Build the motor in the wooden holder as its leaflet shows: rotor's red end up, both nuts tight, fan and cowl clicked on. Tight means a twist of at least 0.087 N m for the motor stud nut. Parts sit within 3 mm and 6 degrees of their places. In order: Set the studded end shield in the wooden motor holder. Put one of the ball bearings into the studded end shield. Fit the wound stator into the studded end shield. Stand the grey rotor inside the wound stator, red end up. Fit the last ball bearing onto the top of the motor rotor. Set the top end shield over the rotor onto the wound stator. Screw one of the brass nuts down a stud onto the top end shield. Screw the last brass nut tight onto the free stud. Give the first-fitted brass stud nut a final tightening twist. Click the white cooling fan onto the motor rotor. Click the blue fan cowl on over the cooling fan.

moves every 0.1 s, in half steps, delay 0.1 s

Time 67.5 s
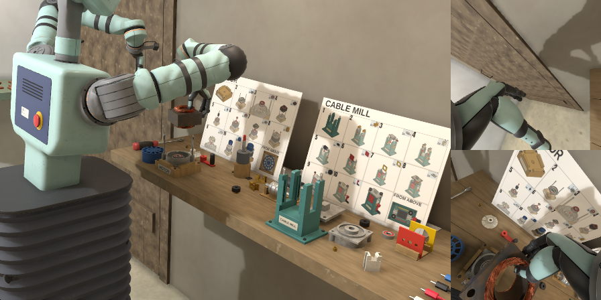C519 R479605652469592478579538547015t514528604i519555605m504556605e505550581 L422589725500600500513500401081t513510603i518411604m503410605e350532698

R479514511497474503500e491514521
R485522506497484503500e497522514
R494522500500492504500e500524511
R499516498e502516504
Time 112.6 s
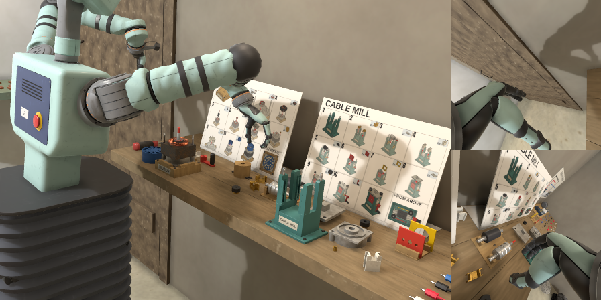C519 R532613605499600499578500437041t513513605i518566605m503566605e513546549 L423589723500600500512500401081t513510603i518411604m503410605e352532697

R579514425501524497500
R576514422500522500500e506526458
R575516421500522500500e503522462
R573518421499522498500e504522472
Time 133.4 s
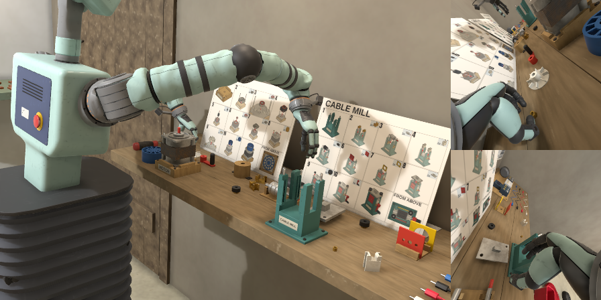C519 R565611585500600500524500403042t513512604i517566605m503566605e513546552 L472651711500600500415500552011t514477591i514444591m505463563e385596701

L497514499
L497512499
L499506498
hold
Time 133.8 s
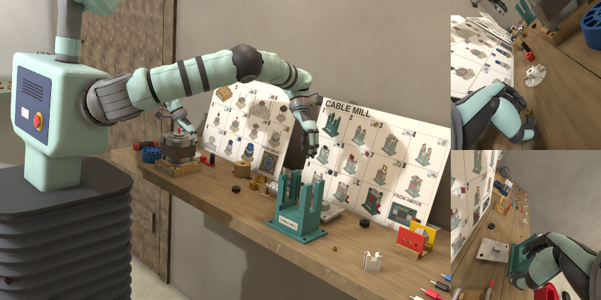C519 R565611585500600500524500403042t513512604i517566605m503566605e513546552 L472654711500600500415500552011t514477591i514444591m505463563e386598701

hold
hold
Lt500495500i500504501
hold
Li500505500
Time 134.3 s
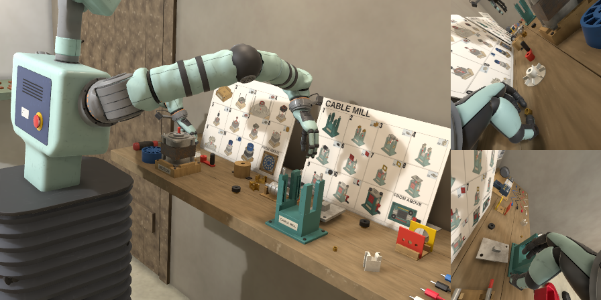C519 R565611585500600500524500403042t513512604i517566605m503566605e513546552 L472655711500600500415500552008t514475591i514445592m505464563e386598700

Li501506500
L497498497i501506500
Lt500499500i500505500
Lt500501500i500501500
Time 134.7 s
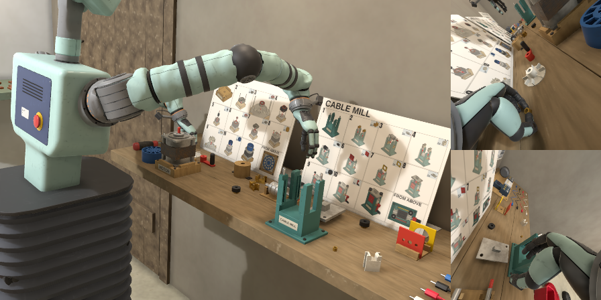C519 R565611585500600500524500403042t513512604i517566605m503566605e513546552 L472655711500600500415500552002t514472591i515452592m505464563e386598700

Lt500500499i500502499m500500499
Lt501498498i501504497m500500497
Lt501497498
Lt501495498i501505498m500500497
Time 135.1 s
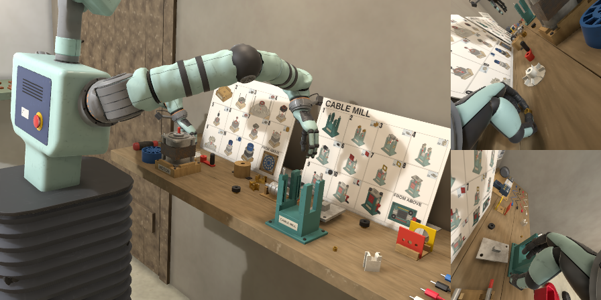C519 R565611585500600500524500403042t513512604i517566605m503566605e513546552 L472655711500600500415500552002t515473590i516453591m505463561e386598700

Lm500500497
L497488499
L497476499m500500497
L496460486
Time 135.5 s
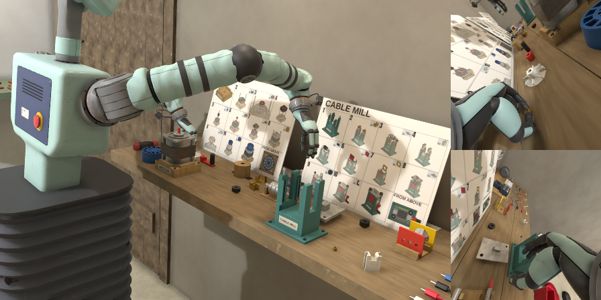C519 R565611585500600500524500403042t513512604i517566605m503566605e513546552 L472654711500600500415500552001t515472590i516454592m505463558e386598701

L491440469500496500500
L485430450500492500500m500500498
L481430430500490500500
L478432418500490500500
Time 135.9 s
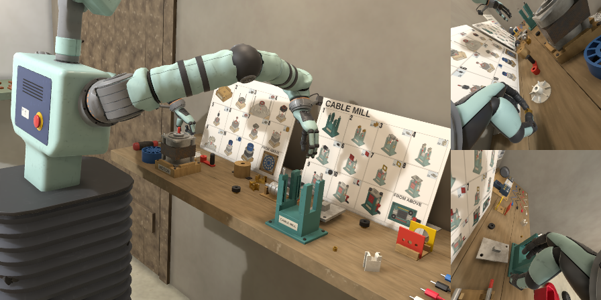C519 R565611585500600500524500403042t513512604i517566605m503566605e513546552 L470641703500600501412500548001t515472590i516454592m505463555e380592704

L478436412498488501500m500499498
L477442410498488501500
L476446408498488501500
L477448405498488501500
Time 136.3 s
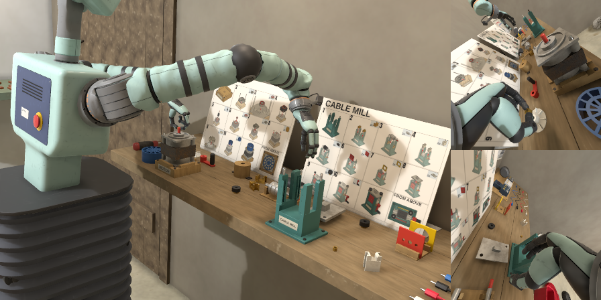C519 R565611585500600500524500403042t513512604i517566605m503566605e513546552 L465629684500600501408500540001t515472590i516454592m505462553e373586706

L477450403498488501500e508498499
L475456400498488501500e525550487
L476464402500488500500e545604468
L479478415500488500500e551612457
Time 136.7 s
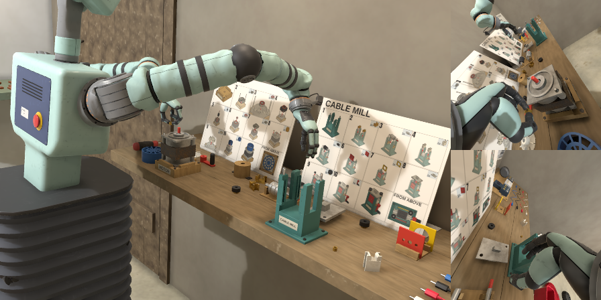C519 R565611585500600500524500403042t513512604i517566605m503566605e513546552 L460619662500600501405499531001t515472590i516454592m505462553e374588706

L483494433498488501500e542586456
L488510455e525558468
L494520481500498500500
L496518495
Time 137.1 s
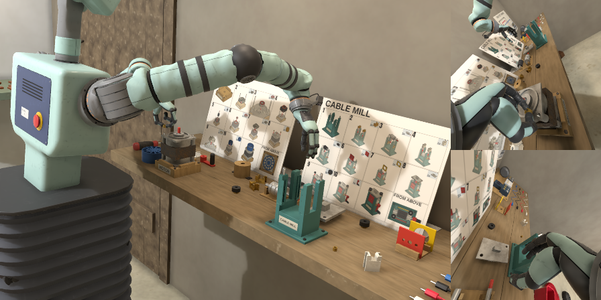C519 R565611585500600500524500403042t513512604i517566605m503566605e513546553 L457619650500600500403500525001t515472590i516454592m505462553e382607697

L497508499
hold
hold
L498500501
L498502501
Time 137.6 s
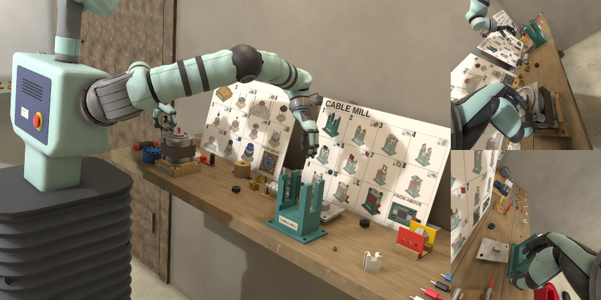C519 R565611585500600500524500403042t513512604i517566605m503566605e513546553 L457621650500600500403500525002t515472590i516454592m505462553e382609696

L498504501
L497506499
L497506499
L497504499
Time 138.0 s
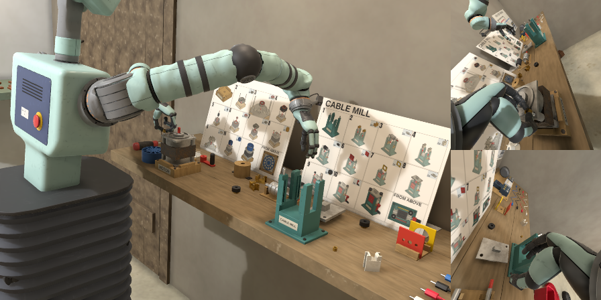C519 R565611585500600500524500403042t513512604i517566605m503566605e513546552 L457623650500600500403500525002t515472590i516454592m505462553e381610696

L497502499
hold
hold
hold
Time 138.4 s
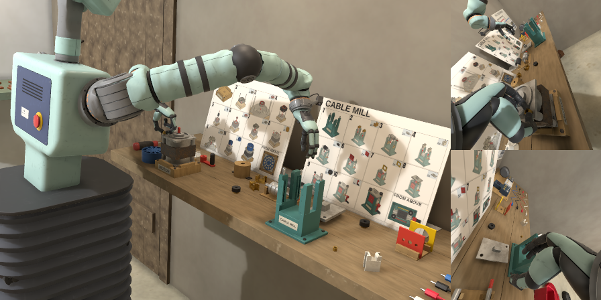C519 R565611585500600500524500403042t513512604i517566605m503566605e513546552 L457624650500600500403500525002t515472590i516453592m505462553e381611696

hold
L497496499500508500500
L497498499500548500500
L497498497500590500500
L497496497500610500500
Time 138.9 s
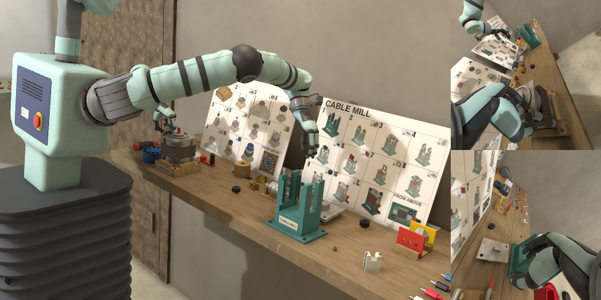C519 R565611585500600500524500403042t513512604i517566605m503566605e513546552 L457624650500600501408500540002t515472590i516453592m505462553e380610696

L497496497498614501500
L497496497498614501500e556450505
L497494497499614498500
L495494498500614500500
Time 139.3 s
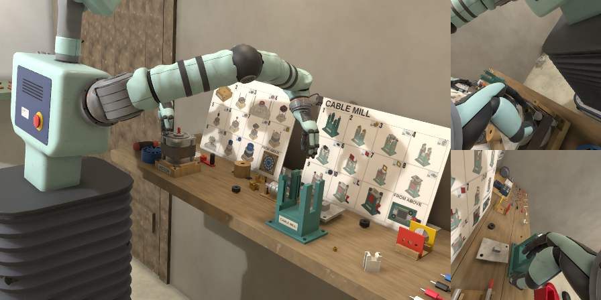C519 R565611585500600500524500403042t513512604i517566605m503566605e513546552 L457624650500600500469499595001t515472590i516453592m505462553e388602698

L495496498500614500500
L495496498500612500500
L495494498500612500500
L495494498499614498500
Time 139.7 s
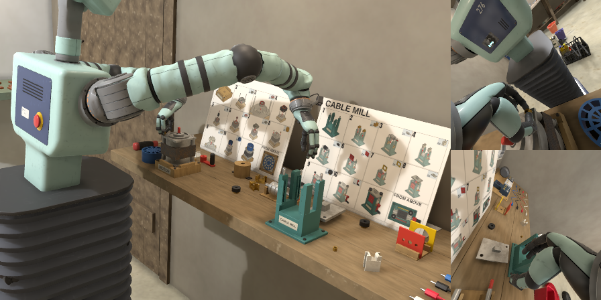C519 R565611585500600500524500403042t513512604i517566605m503566605e513546552 L456624649500600500553500585001t515472590i516453592m505462553e405584695

L496496500501614497500
L494496500501614497500e554420449
L494496500502614499500
L496496502500614500500
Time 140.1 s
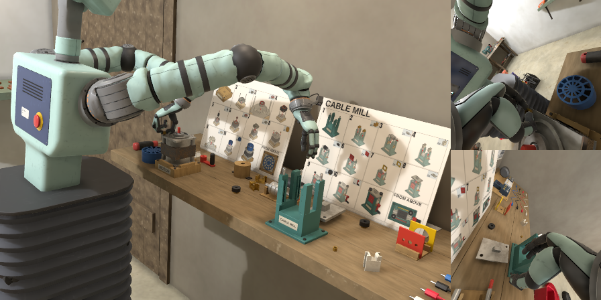C519 R565611585500600500524500403042t513512604i517566605m503566605e513546552 L456624649500600500599500515001t515472590i516453592m505462553e418565685

L496494502500614500500
L496496502499614498500t500497499i501506497
L496496502499614498500e499452481
L499496503500614500500
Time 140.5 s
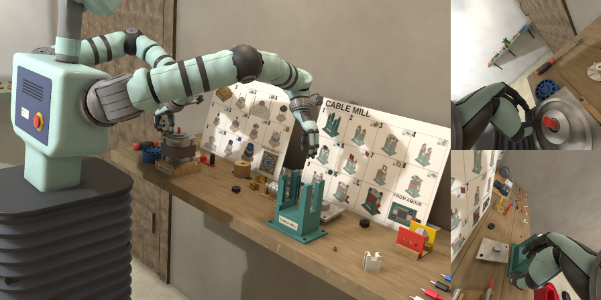C519 R565611585500600500524500403042t513512604i517566605m503566605e513546552 L455624649500600500576500434001t515472590i516453592m505462553e423550676

L499496503500614500500
L498496501499612498500
L500496500499612498500e459474531
L500496500500612500500
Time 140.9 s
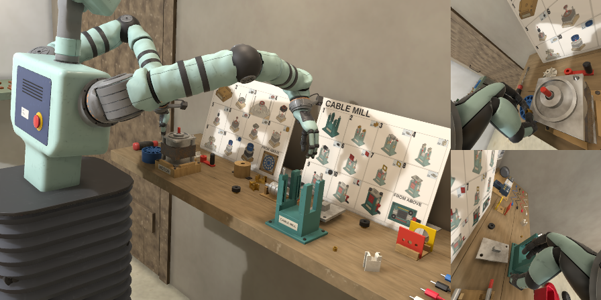C519 R565611585500600500524500403042t513512604i517566605m503566605e513546553 L456623650500600500498500400002t515472591i515454592m505462553e418540676

L500496500500612500500
L499496498498612501500
L499496498497612499500
L497496499497612499500
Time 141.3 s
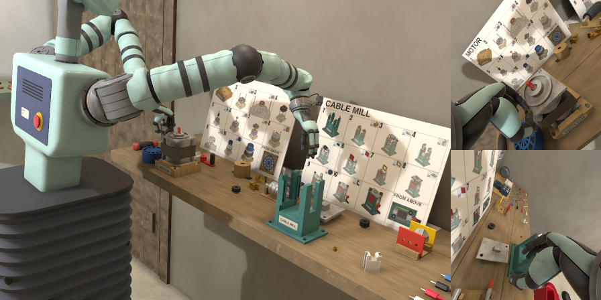C519 R565611585500600500524500403042t513512604i517566605m503566605e513546552 L456624650499600501422500437002t515472591i515454592m505462553e405537687

L497496499497604499500
R497496497 L497496499499562498500
L497496499499520498500
Li501506496
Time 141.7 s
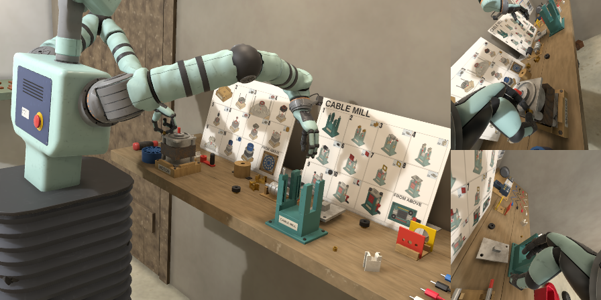C519 R565611586500600500524500403042t513512604i517566605m503566605e513546552 L457623650500600501400500503002t515472591i515453592m505462553e390539696

hold
Lt500497499i501504497
Lt500499499i500502499
L497494499t500501500i500499500
Lt500502500i500499500
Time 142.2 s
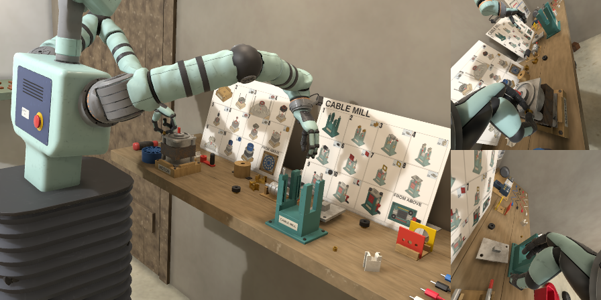C519 R565611585500600500524500403042t513512604i517566605m503566605e513546552 L457623650501600501400501505002t515472591i515453592m505462553e390539696

L497496499498490501500t500503500i500498500
L496496502498450501500t500503500i500498500
L496494502500408500500t500505500i499493499m500500501e561494470
L497494499500390500500t500503500i499493499m500501505
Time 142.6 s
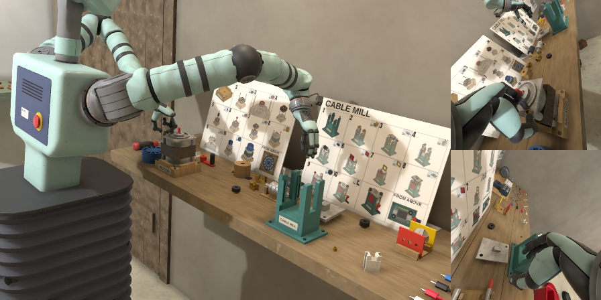C519 R565611585500600500524500403042t513512604i517566605m503566605e513546552 L456623650500600500401500488006t515475591i515450593m505462553e392539695

L497494499500384500500t500501500i499496499m500500505
L497496499503384501500t500499500m500500505
L495498498503384501500m500500505
L495496498503384501500
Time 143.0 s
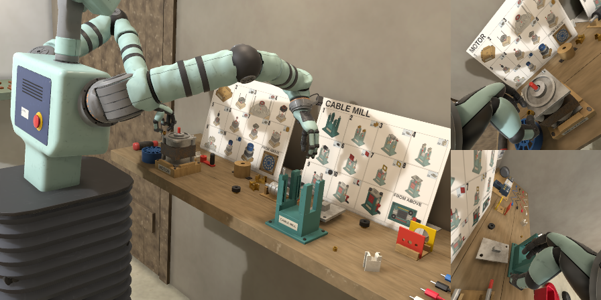C519 R565611585500600500524500403042t513512604i517566605m503566605e513546552 L456622650500600499443499418011t515477591i514445592m505463558e409537684

L495496498503384501500
L494498496501384502500m500500502
L494498496500384500500
L497498497500386500500e519550503
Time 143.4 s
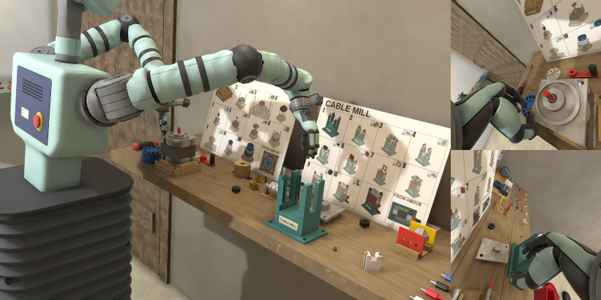C519 R565611585500600500524500403042t513512604i517566605m503566605e513546552 L456622650500600500527500404010t515476591i514445592m505463562e420542675

L497498497500388500500
L497498497501388502500
L499498498500388500500
L499500498500388500500e477576544
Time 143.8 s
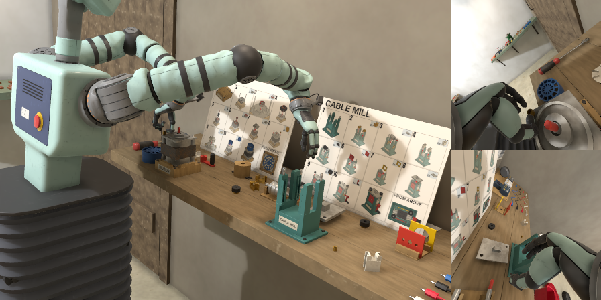C519 R565611585500600500524500403042t513512604i517566605m503566605e513546552 L456622649500600500591500459010t515476590i514445592m505463563e422553678

L498498501500388500500
L498498501500388500500
L498500501500388500500
L498500501499388498500e434594543
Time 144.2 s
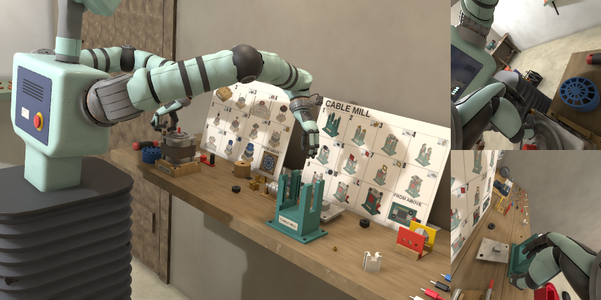C519 R565611585500600500524500403042t513512604i517566605m503566605e513546552 L456622649500600500591500542010t515476590i514445592m505463563e415570689

L498498501499386498500
L498498501499386498500
L498500501499386498500
L501500502499386498500e424578510
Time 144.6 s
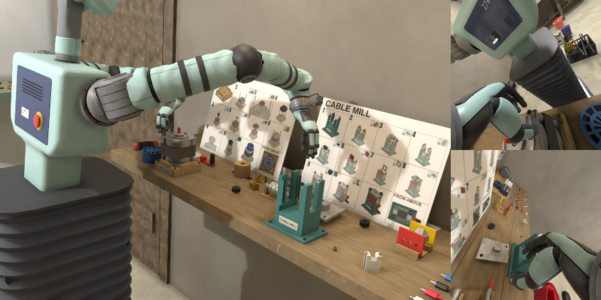C519 R565611585500600500524500403042t513512604i517566605m503566605e513546552 L456622649499600500527500596010t515476590i514445592m505463563e399589697

L501500502499386498500
L499500503501388497500
L496498502501388497500e451546492
L496498500499388498500
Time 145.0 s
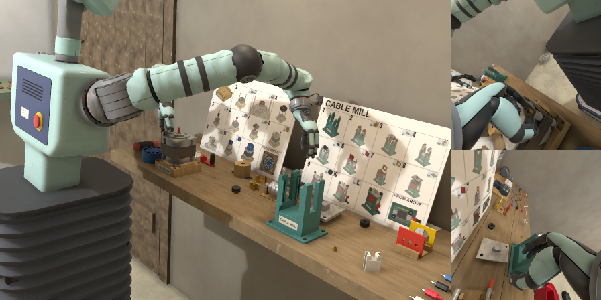C519 R565611585500600500524500403042t513512604i517566605m503566605e513546552 L457623650499600501444499583010t515476590i514445592m505463563e384603699

L497500499499394498500e492532486
L499498498499434498500
L499496498499476498500
hold
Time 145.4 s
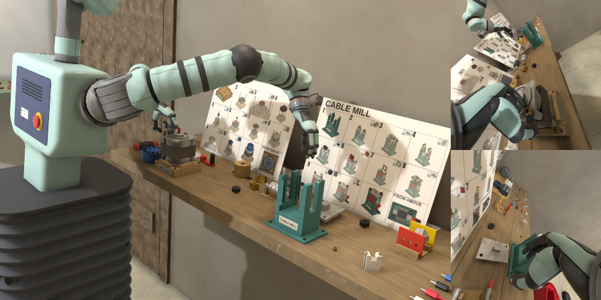C519 R565611585500600500524500403042t513512604i517566605m503566605e513546552 L456623650500600499403500526010t515476590i514445592m505463563e380610696

hold
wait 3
L497498499
hold
L497498499
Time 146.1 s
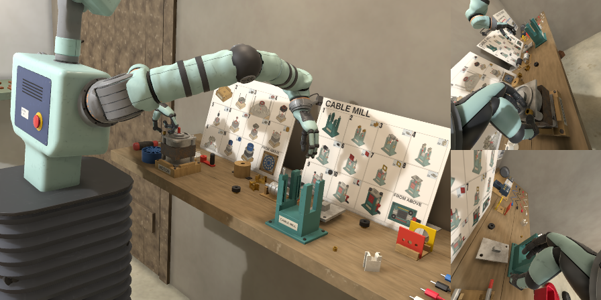C519 R565611585500600500524500403042t513512604i517566605m503566605e513546552 L456623650500600499403500524010t515476590i514445592m505463563e380610696

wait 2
Lt500496500i501505500
hold
Lt500496500i501505500
Li500505500
Li500505500
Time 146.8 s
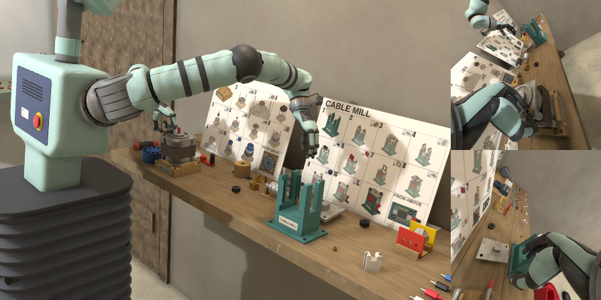C519 R565611585500600500524500403042t513512604i517566605m503566605e513546552 L456623650500600499403500524004t515473591i515449592m505463563e380610696

Lt500503500i501505500
Lt500500499i501503498m500500499
Lt500496497i501505496m500500497
Lt501492496i501508494
Lm500500497
L497498499502528499500t501492497i502509496m500500497
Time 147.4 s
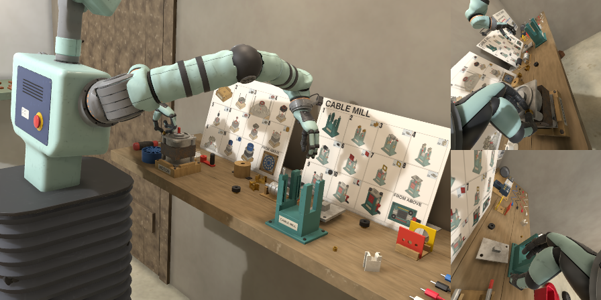C519 R565611585500600500524500403042t513512604i517566605m503566605e513546552 L457623650500600499403500524002t515472590i515453591m506463560e380610696

L497498497503574501500
L497498497500602500500m500500497
L497498497497612499500e530472505
L497498497499614498500
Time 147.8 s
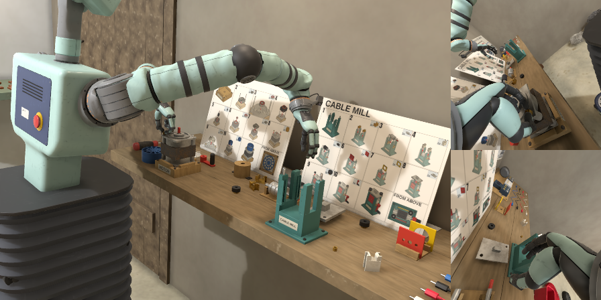C519 R565611585500600500524500403042t513512604i517566605m503566605e513546552 L457623650499600501424499565000t514471590i518453592m506463557e381608698

L497498497500614500500m500500498
L497498497500614500500
L497498497500614500500
L497498497500614500500i500509494m500499498e581426477
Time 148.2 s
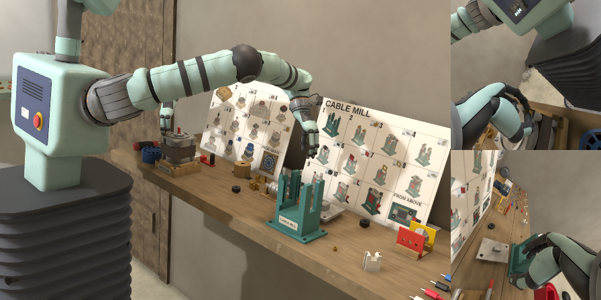C519 R565611585500600500524500403042t513512604i517566605m503566605e513546552 L456623649500600500501500600000t513471590i518454592m506463555e394595698

L497498497499614498500
L495498498501614497500
L494498500502614499500t503492497
L496498500502614499500
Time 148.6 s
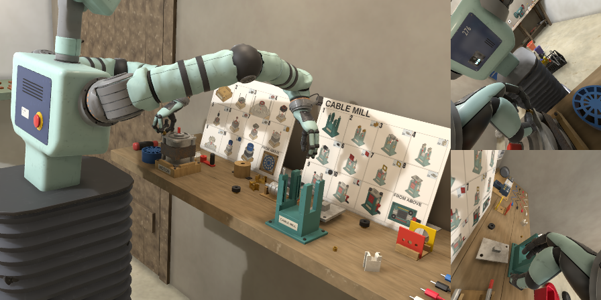C519 R565611585500600500524500403042t513512604i517566605m503566605e513546552 L456623649500600499577501564001t514472590i521455591m506462553e411578692

L496498500502614499500
L496498502502614499500
L496498502501614497500
L496498502501614497500e514444466
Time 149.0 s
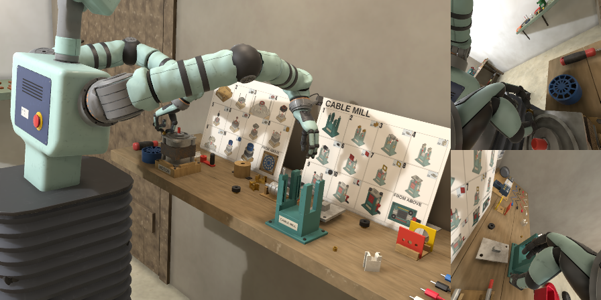C519 R565611585500600500524500403042t513512604i517566605m503566605e513546552 L455623649499600499599501483001t515471590i521454592m506462553e421559681

L497498503502616499500
L499498503502616499500t503492496i496509494
L498498501499614498500
L498498501499614498500e474464511
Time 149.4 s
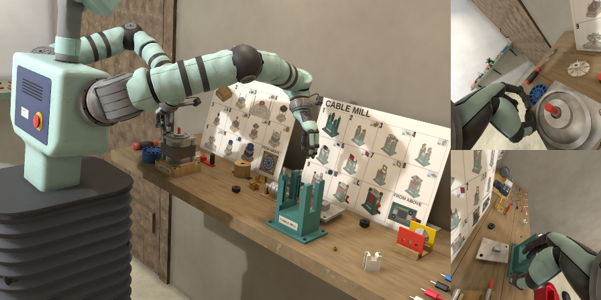C519 R565611585500600500524500403042t513512604i517566605m503566605e513546553 L455623650500600500551500414000t515471590i521455591m506462553e422546675

L499498503500614500500
L500498500500614500500
L500498500500614500500
L498498501498612501500t501491496i496507496e428496561
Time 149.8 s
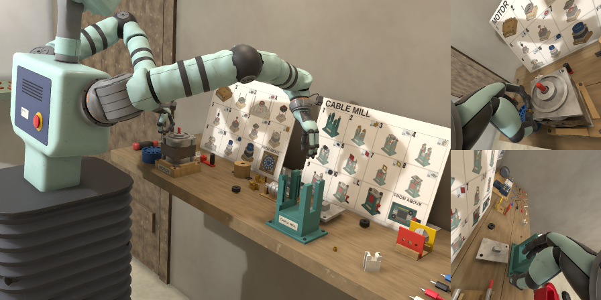C519 R565611585500600500524500403042t513512604i517566605m503566605e513546553 L456623650500600500466500406000t515471590i522456591m506462553e415538679

L496498502497612499500
L495498504497612499500
L497498503497612499500t499491497i498504499
L500498504497588499500
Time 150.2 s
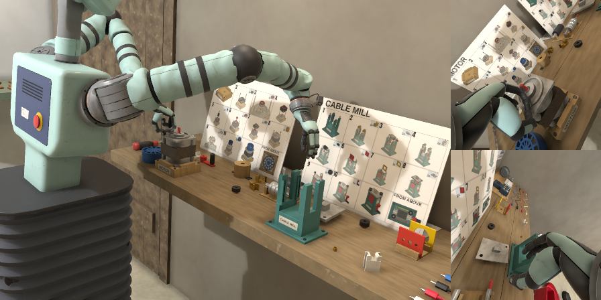C519 R565611585500600501524500403042t513512604i517566605m503566605e513546553 L456623649499600501407500464000t517468589i519460589m506462553e398538692

L500498506497542497500i498505498
Lt499491496i498506497
L502500506t500491496i499507496
Li500508495
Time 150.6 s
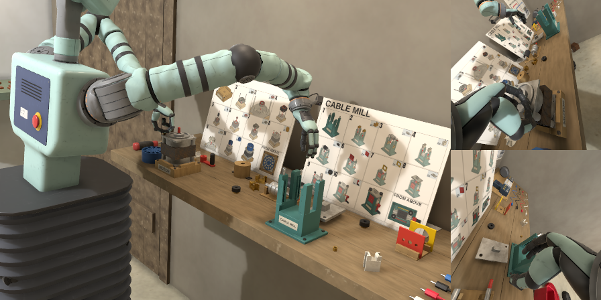C519 R565611585500600501524501403042t513512604i517566605m503566605e513546553 L456623649500600500400500505000t515467590i518459590m506462553e390539696

Lt501492496i501506496
L500498511t500498498i500498499m500501504
Lt499506500i498489501m500502505
Lt499509501i498486501m500501508
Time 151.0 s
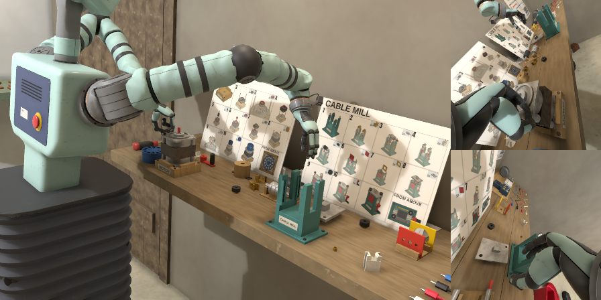C519 R565611585500600501524501403042t513512604i517566605m503566605e513547553 L456623649500600500400500505000t515468590i516459590m506462554e390539696

L499496509500472500500i498485502
L498494505498426501500t500504501i498487502e545494479
L497494499498396501500i499495501m500500502
L496494495500386500500i500501500
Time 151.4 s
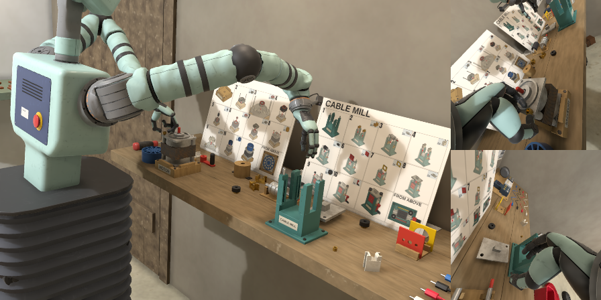C519 R565611586500600500524500403042t513512604i517566605m503566605e513546553 L456623651500600500402500479009t514476591i515444591m506464561e394538694

L495494493502382499500
L497496497502382499500
L497498499503384501500
L495498498503384501500
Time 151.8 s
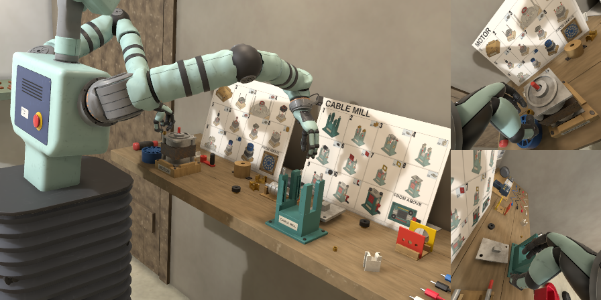C519 R565611585500600501524500403042t513512604i517566605m503566605e513546552 L456622650500600499452499412009t514476591i514445592m506464562e411538682

L494498496502384499500
L496498495500384500500
L496496495500386500500
L497498497500386500500e513552510
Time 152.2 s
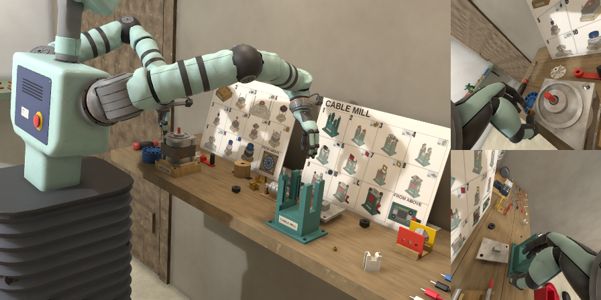C519 R565611585500600500524500403042t513512604i517566605m503566605e513546553 L456622650500600500537500407009t514476591i514445592m506464562e421543675

L497498497500386500500
L497500499500388500500
L499498498500388500500
L499498498500388500500e472578547
